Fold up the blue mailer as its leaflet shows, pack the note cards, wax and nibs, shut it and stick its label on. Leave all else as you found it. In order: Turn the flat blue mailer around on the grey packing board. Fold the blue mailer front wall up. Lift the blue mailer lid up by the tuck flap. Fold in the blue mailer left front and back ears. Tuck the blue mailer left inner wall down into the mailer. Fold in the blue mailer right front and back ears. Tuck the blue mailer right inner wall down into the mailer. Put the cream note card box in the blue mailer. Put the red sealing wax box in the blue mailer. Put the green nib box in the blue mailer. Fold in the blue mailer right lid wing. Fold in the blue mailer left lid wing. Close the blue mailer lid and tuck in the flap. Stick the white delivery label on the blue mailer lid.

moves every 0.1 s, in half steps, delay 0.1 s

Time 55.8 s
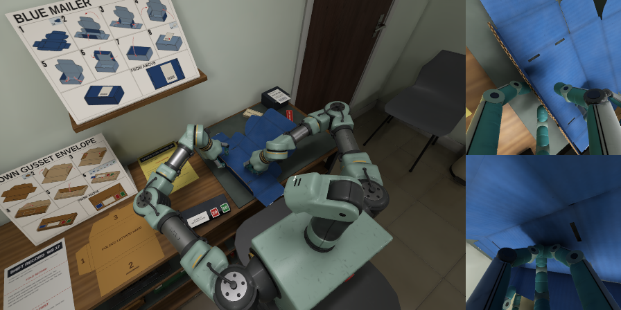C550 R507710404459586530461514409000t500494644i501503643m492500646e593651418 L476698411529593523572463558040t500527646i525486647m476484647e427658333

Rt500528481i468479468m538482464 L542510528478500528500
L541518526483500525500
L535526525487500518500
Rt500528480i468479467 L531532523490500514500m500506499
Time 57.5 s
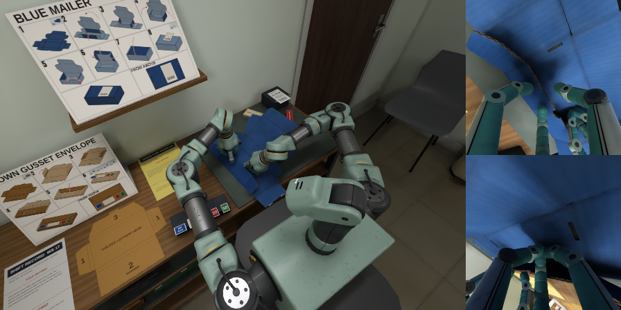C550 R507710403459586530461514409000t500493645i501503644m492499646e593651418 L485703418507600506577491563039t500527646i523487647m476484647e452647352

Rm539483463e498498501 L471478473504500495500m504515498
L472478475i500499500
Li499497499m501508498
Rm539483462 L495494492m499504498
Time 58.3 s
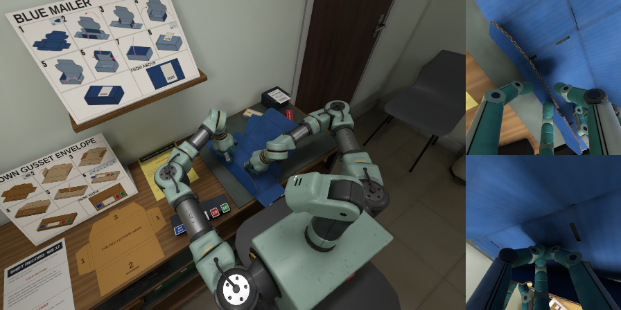C550 R507710404459586530461513409000t500495644i500505644m492499647e592650418 L481699414509599508577488562035t500527646i524487647m479497645e444646347

Lm495495501
Rt500524484i473479472m536485468 Lm496495502
Rt500518489i480483480m530489477 Lm497495502
Rt500512493i487487487m523493485 L499500498m498495501
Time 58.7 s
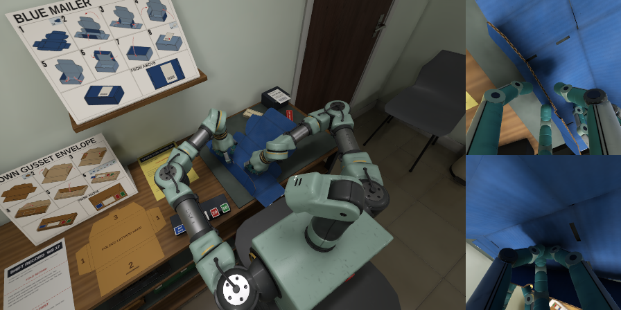C550 R507710404459586530461513409000t500494644i500505644m492499647e592650418 L481699414509599507577488562038t500527646i524486647m475490646e444646347

Rt500508496i492490492m517496490 Lm500495501
Rt500519487i479482478m530488475
Rt500527480i470478467m538483462
Lm501501500
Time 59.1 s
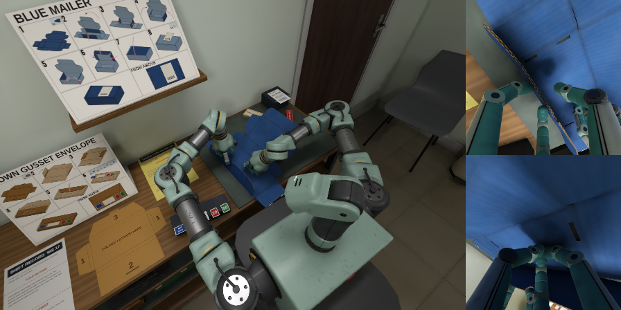C550 R507710403459586530461513409000t500494644i501505644m492500646e592650418 L481699414509599507577488562041t500527646i524486647m475484647e444646347

Rt500525481i471479469m537483464 Lt500495500i496503500m505504499
R501508494t500512491i485487484m524491480 L497496499502502499500m505505499
R501506494t500486501i513503501m496506497 L496496493502504496500t500495500i495504499m505505499
R501504494t500475503i531514504m478517501 L501512471t500495500i495504499m505505499
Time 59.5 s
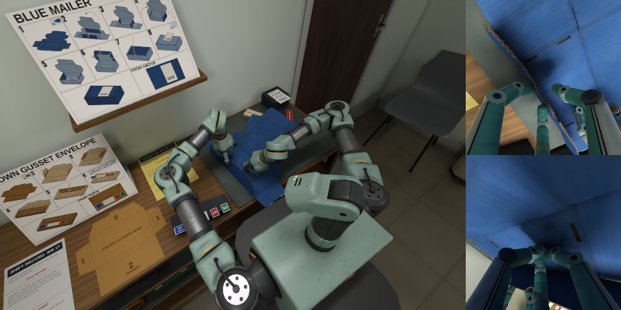C550 R507710404459586530461513409000t500494643i498506642m491499646e592650418 L481699414510599508578488562034t500523646i521487647m478485647e443646347

R502498496t500470504i530514505m477517502 L505526449t500495500i495504499m505504499
R504494495t500476503i533515506m483514502 L508528452t500495500i496503500m504503500
R506496494t500490501i533514506 L504512473t500495500i496503500m503503500
Rt500499500i534514505 Lt500495500i496503500m503503500
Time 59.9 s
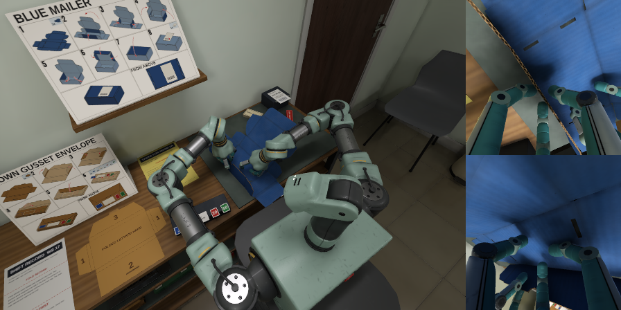C550 R507709404459586529461513409043t500463647i514512641m470516647e592649418 L481703408511599508578486561021t500517646i516490647m483489646e438649343

R504504495i534513505 Lt500495500i495503500m504503500
Ri534513504 Lt500495500i495504499m504503500
R505508497i534513504 Lt500495500i494504499m504504500
R505506497i534514504 Lt500495500i494504499m505504499
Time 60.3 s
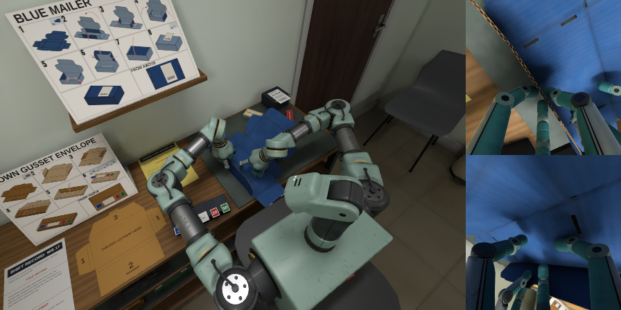C550 R506708403459586529462513409051t500464646i524515642m469518647e592648418 L481703407511599508578486561012t500510647i513491647m486491647e438650343

R509492499i534515504 Lt500499500i495505499m505504499
R515446505500502500500i534515504 L503500501t500500499i494505499m506505499
R529402515498506501500 Li494506499
R554376532494512509500 Li494506499m506505499
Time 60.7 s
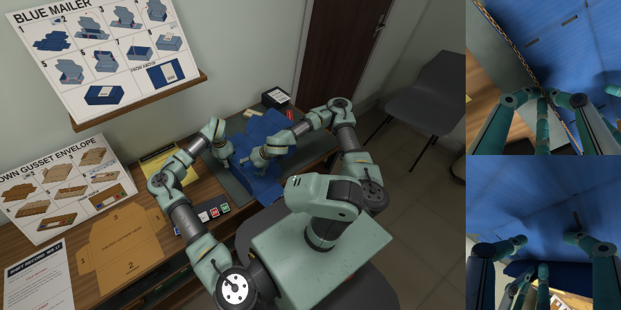C550 R508703404460587529461512409067t500464646i547525648m469518647e593646418 L481703407511599508578486561007t500511647i508493648m490492648e438649343

R575376547486518516500i488495500e627456471 Lm506505499
R598392561479522523500i476490500 Lt500491495i489508492m510508493
R608404569474526526500i476490499 Lt500479488i475516479m523515481
R613412573472526527500 Lt500470478i465521463m533521465
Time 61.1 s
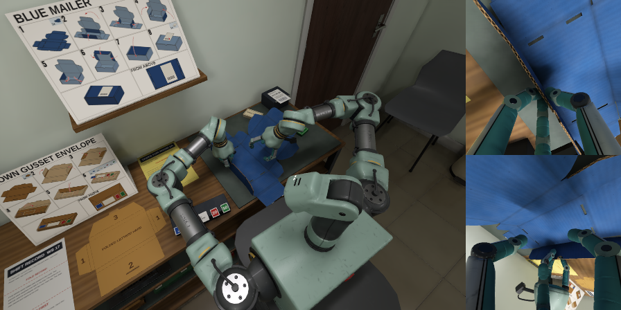C550 R521682413454585526451500413063t500464646i541522648m469518647e612638414 L482703407511599508578486561001t500510646i505496647m494495647e438650343

R613414573471526528500 Lt500470478i465521462m534521464
R613414573470526527500
R613416573470526527500 Lt500471479
R614428574467526526500
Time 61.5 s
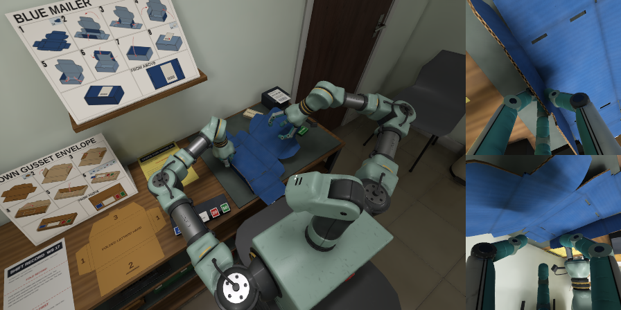C550 R541667426444581519439476424057t500464646i532519646m469518647e637641402 L482703408511599508578486561000t500508645i504496646m495496646e438650343

R617452575465526527500
R616500573464526525500
R604540566468522520500
R570544543480514513500
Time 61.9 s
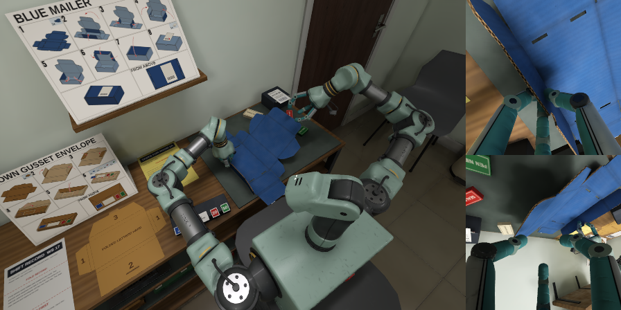C550 R561661440434574512435451442057t500464646i532519646m469518647e649644393 L482703408511599508578486561000t500508645i504496646m495496646e438650343

R532524520
R506504501498502501500
hold
hold
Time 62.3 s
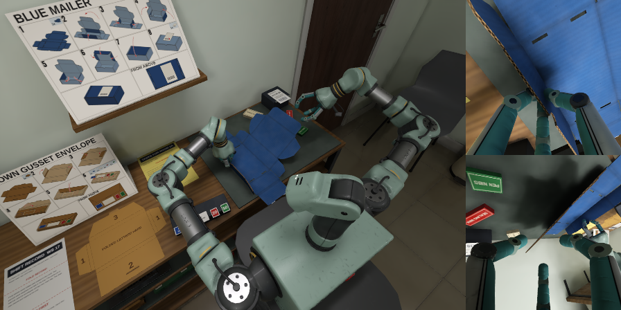C550 R568666444431572510435444449057t500464646i532518646m469518647e653647389 L482703408511599508578486561000t500508645i504496646m495496646e438650343

R498496497
hold
R496496498
R495496496 L499498498
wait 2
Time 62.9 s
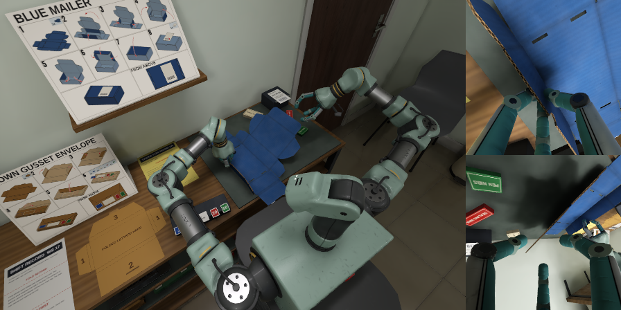C550 R567666444431572510434444449057t500464646i532518646m469518647e653647389 L482703408511599508578486561000t500508645i504496646m495496646e438650343

hold
R496514493498504501500t500505500i496498500m504497500
R489530490499506503500
R473542491499506503500t500505500i496498500m504498500
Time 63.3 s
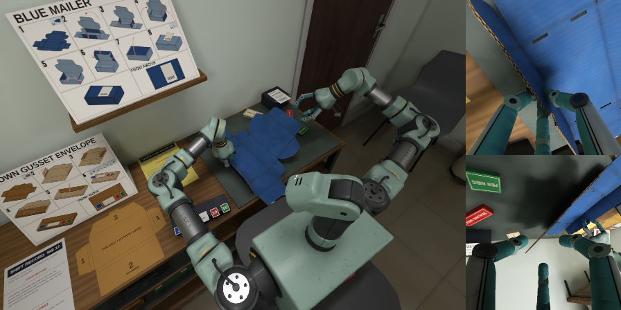C550 R567667444431572510434444450052t500466646i530518646m471517647e653647389 L482703408511599508578486561000t500508645i504496646m495496646e438650343

R458538494t500505500i496498500m504498500
R448532497t500505500i496498500m504498500
R450528499t500505500i496498500m504498500
R458524498t500505500i496497500m504498500e478498521
